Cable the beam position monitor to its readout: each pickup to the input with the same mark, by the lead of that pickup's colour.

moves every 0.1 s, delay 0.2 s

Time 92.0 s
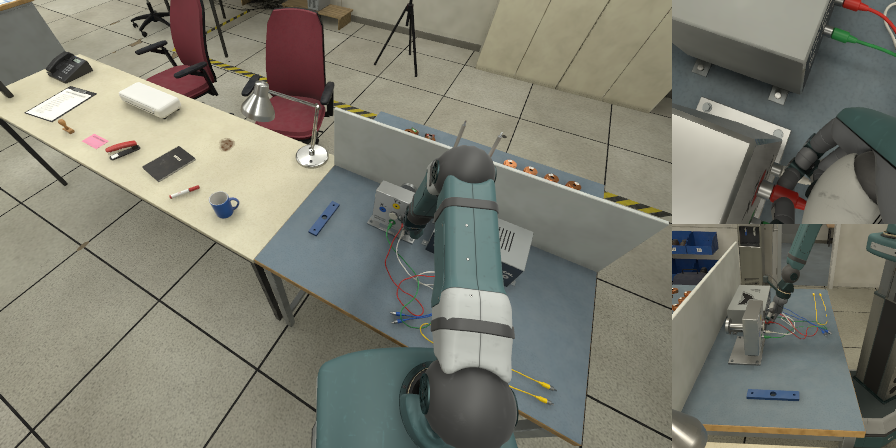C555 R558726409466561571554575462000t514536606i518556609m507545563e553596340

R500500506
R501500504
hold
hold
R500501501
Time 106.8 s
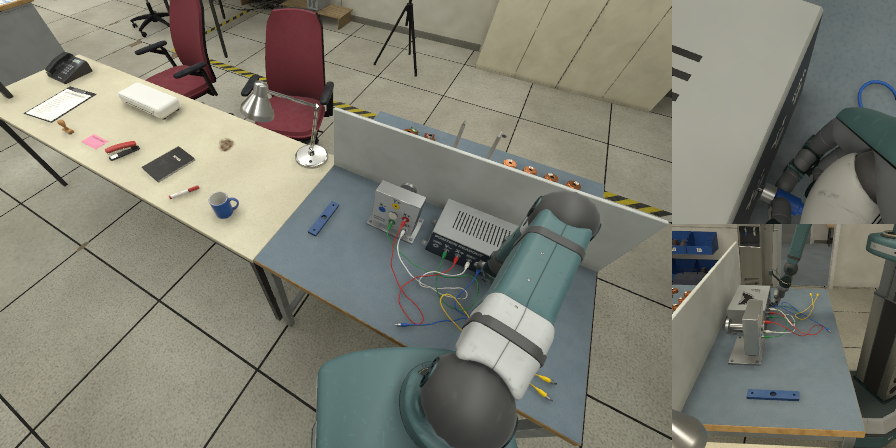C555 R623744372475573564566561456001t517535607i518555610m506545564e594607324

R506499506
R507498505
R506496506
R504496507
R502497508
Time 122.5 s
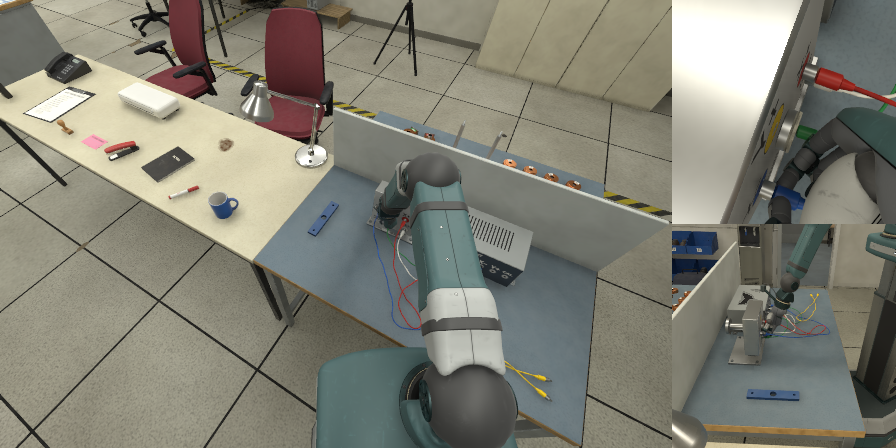C555 R537727421462556574549579464000t517535606i519555609m507545563e540602341

Rt500495500i499504499
Rt499489500i498511498m500499505
Rt500492501i498512498m500498507
R500500499t500498499i498507499m500498508
R500499498i500501500m500500506
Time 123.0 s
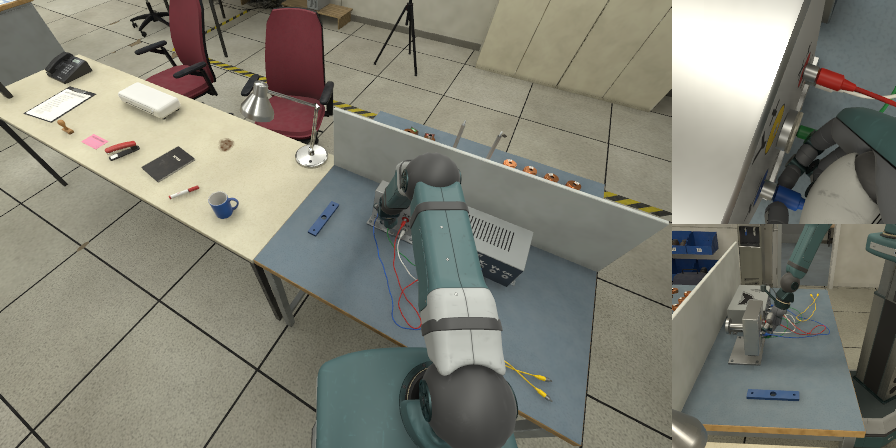C555 R537727421462556574549579465010t517528607i519561608m507545564e540602341

R499495489t500503499i500498500
R498490478500499500500m500501502
R495486468
R493485460500497499500
R503490453501492496500
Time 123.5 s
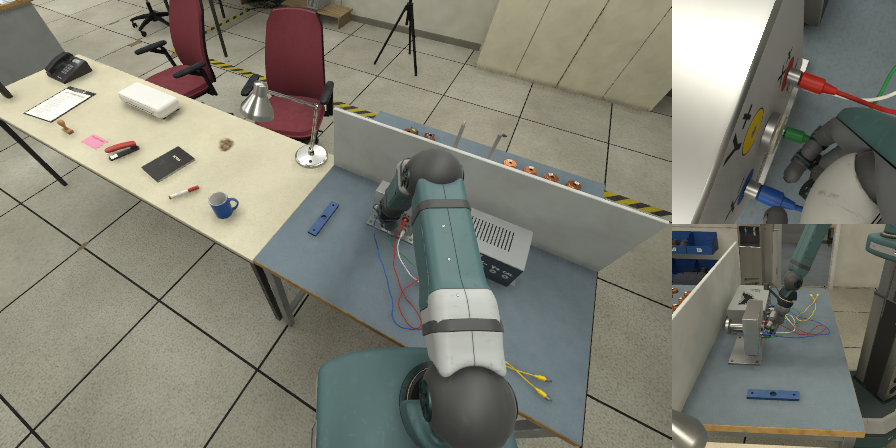C555 R537725416462556574550579465014t517527606i517567607m507544573e540598340

R516496449502487493500
R527501450502484490500
R534505452502484489500
R537507454502484488500
R539508456502485487500
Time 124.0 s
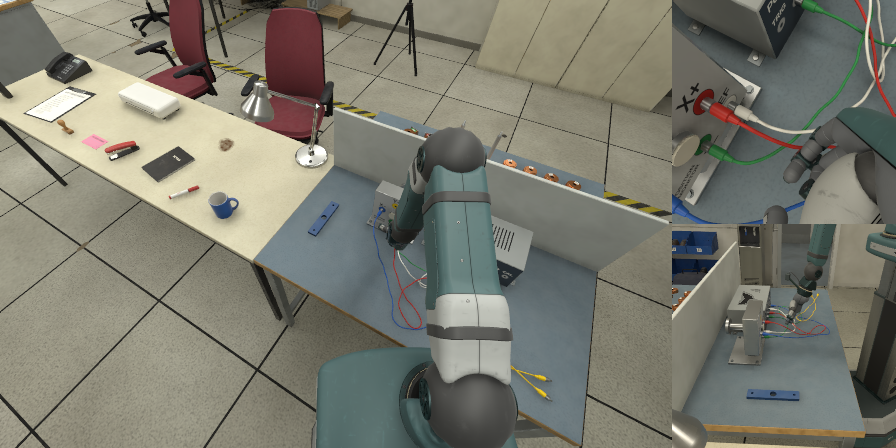C555 R542721391455558568562575477013t517527606i517567607m507544574e544585336

R540507456501486486500
R540506456500486486500
R540504456499487485500
R540503455498488485500
R540502455497489485500
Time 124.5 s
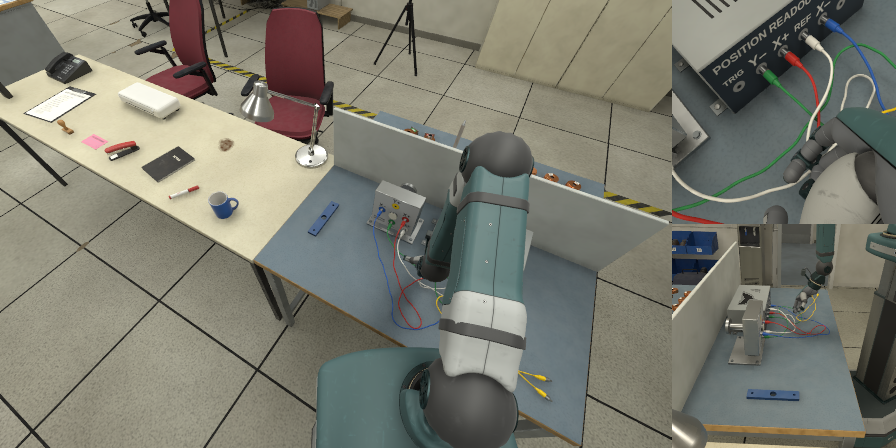C555 R562725366453568556582557499013t517527606i517567607m507544574e561586333

R539501455496490485500
R539501455495491485500
R539501455494491485500
R539501456493492485500
R539503456492492485500
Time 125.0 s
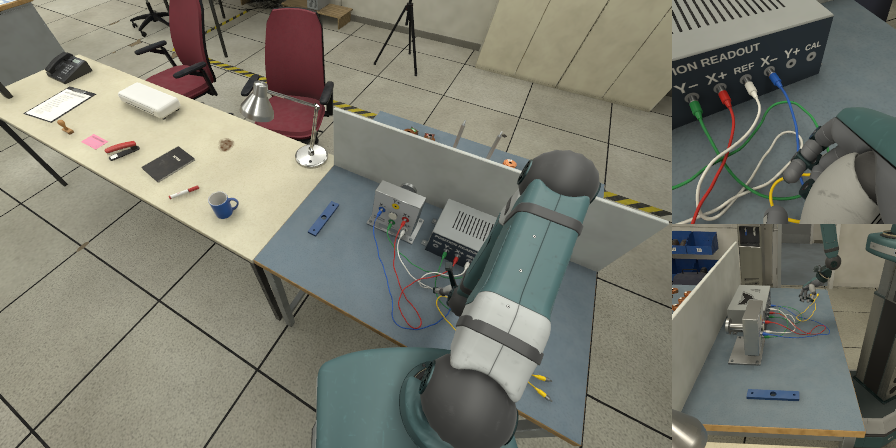C555 R584726341464583543593532515013t517527606i517567607m507544574e584588325

R538506455490492485500
R538508455489493486500
R538510456488493487500
R538512456487492487500
R538514456486492488500
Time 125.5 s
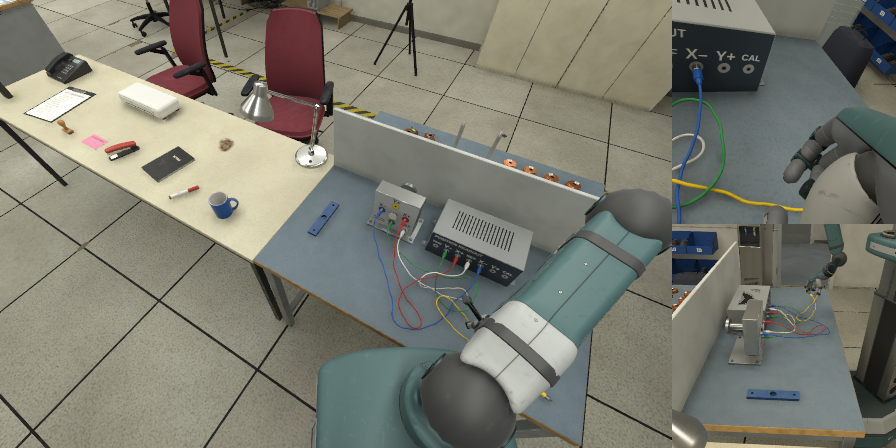C555 R605729317484596524596509526013t517527606i517567607m507544574e604592307

R538516457485492489500
R537518457484491490500
R536518458484491490500
R535519459484491491500
R534520460484491492500
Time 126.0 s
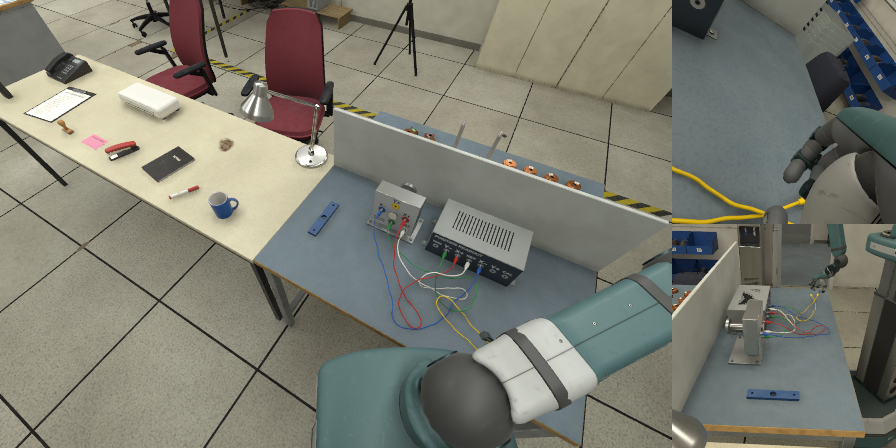C555 R626737294503600497592498540013t517527606i517567607m507544574e618599287

R530518464485491493500
R524515471487493495500
R514508483493496497500
R504502494
R500500499499500500500
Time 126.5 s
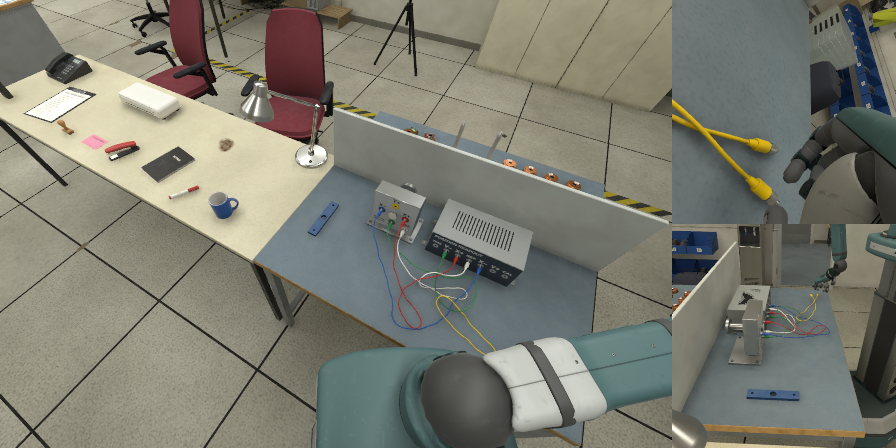C555 R643747274519594472584499555013t517527606i517567607m507544574e624609272

hold
R500500499500500500500
hold
hold
R504506506500499500500
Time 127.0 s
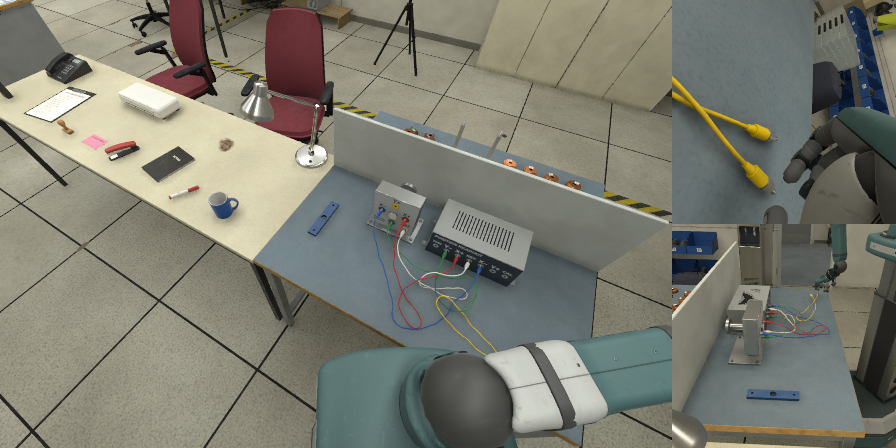C555 R644748272520593470583500556013t517527606i517567607m507544574e624610270

R508514510500498500500
R508517509500498500500
R506516506
R502514504
R500510502
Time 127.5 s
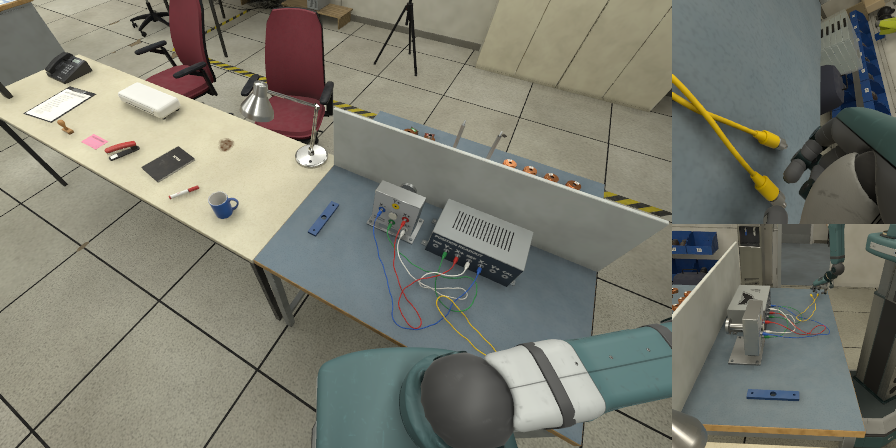C555 R647752274521593471582500558013t517527606i517567607m507544574e624614272

R500505501
hold
hold
Rt501503499i501497500m500500499
Rt501507498i501493498m500500497
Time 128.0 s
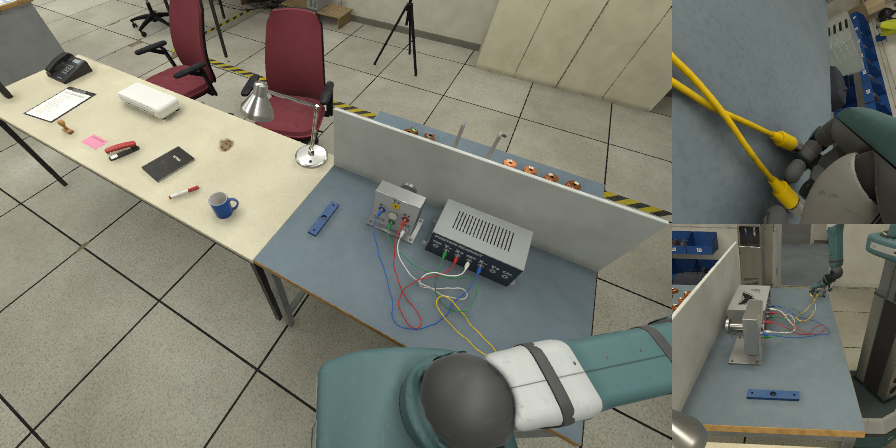C555 R648757276521593471581500558013t517527606i517566607m507544574e625619273

Rt501509497i501491497
Rt501508497i501492497m500500497
Rt501506498m500500497
R500500500t500502500i500497500m500500497
Rt500500501i500499501m500500497
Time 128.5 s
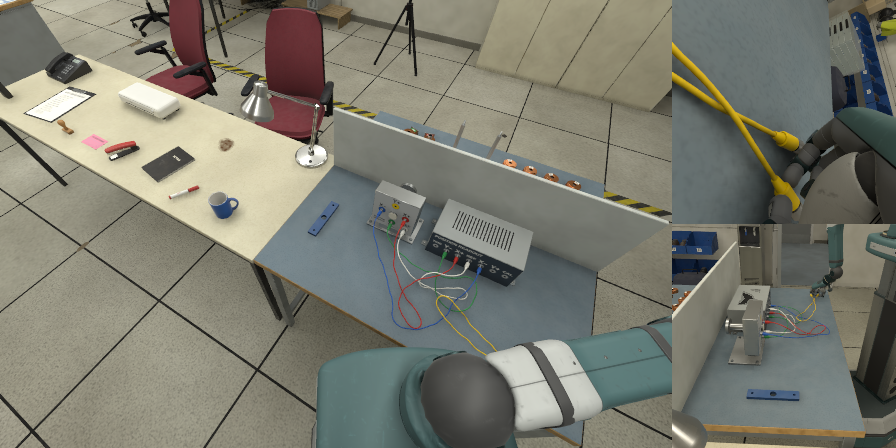C555 R648757276521593471581500558002t518535604i519559605m507544570e625619273

Rm500500497
Rt500502500i500497500m500500497
Rt500504499i501496499m500500497
Rt500505498i501495498
R500497500499499500500t501509496i502491496m500501499
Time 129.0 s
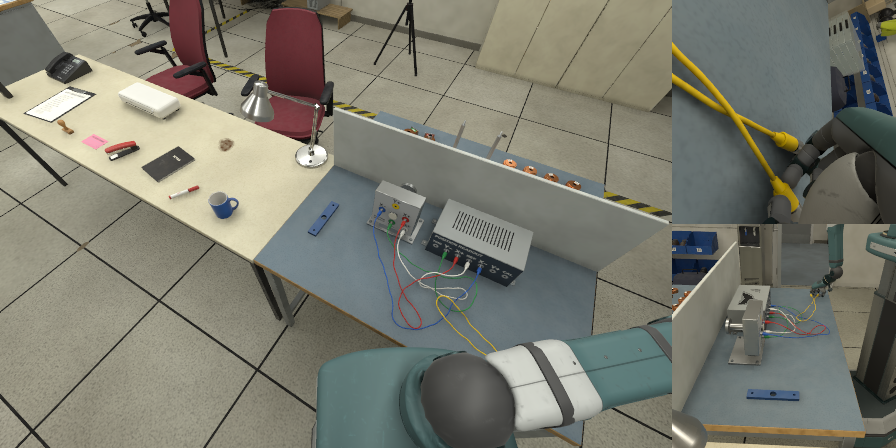C555 R648757276521593471581500558002t518535605i518559606m507544565e625619273

R499490501498497501500t502514492i503487492
R497484504495493502500t501512494i502488493m500501499
R495482507491488504500t501510496i502490495
R492484509488483506500t500507498i501493497m500501498
R491488510486479507500m500500499
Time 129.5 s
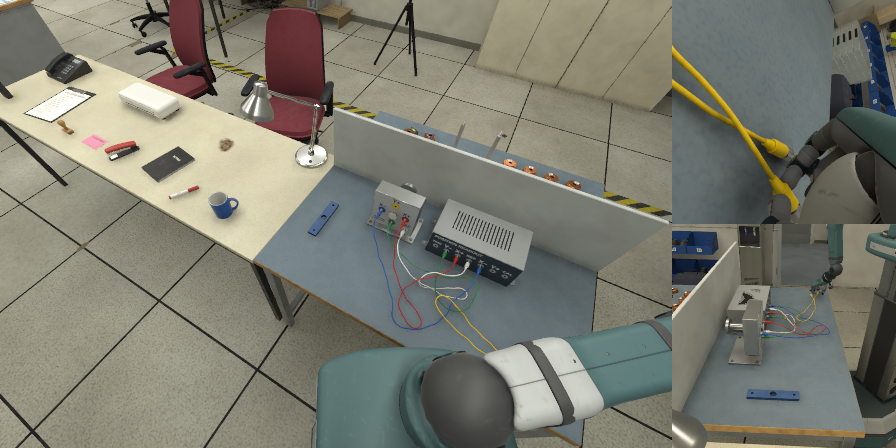C555 R647752277521592467577505564001t518535605i518558607m507545563e624614274

R491491511486477507500
R490493511486477507500
R489495511487477507500
R490497511487476507500t500506497
R490498511488476507500
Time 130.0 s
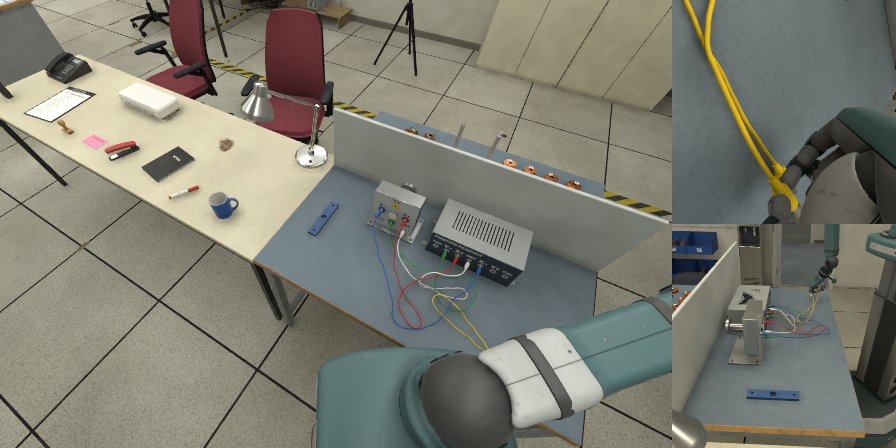C555 R642746282527585454544532584001t518536606i518559607m507545562e621603280

R490498511489476507500
R490498511489475507500
R490498511490475507500
R490499512491475507500
R491499512491475507500
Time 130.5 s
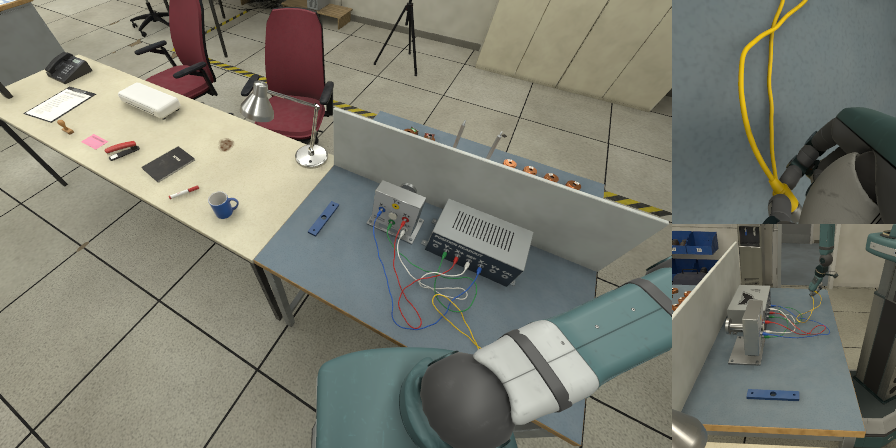C555 R637745287539578451497554584001t518536606i518559607m507545562e618599287

R492500512491475508500
R493500513492475508500
R493500513493475508500t500508496i502491494
R495501515493474508500t501510495i503489493
R496502516494474508500t501511494i503487492
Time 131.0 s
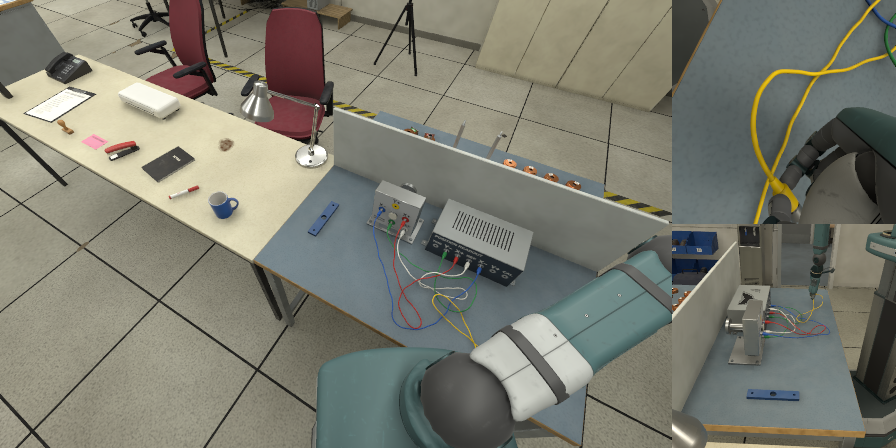C555 R633744294550577461453563562001t518536606i518559607m507545562e615598294

R497503517495474508500t501513493i502486491
R500504520495474508500t502514493i501485490
R502505523496475509500t502515492
R503507525496475509500
R505509527497475509500
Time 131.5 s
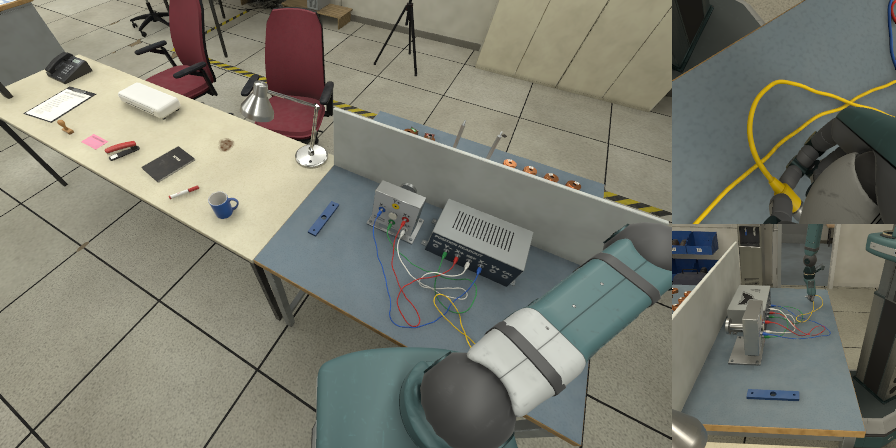C555 R632746305553582478422557524000t517536605i519558607m507545562e611600302

R505511526498478508500
R504512523498484506500
R503511518499489504500
R501509513500494502500t502513494
R501506507500497500500t501508496i501489493
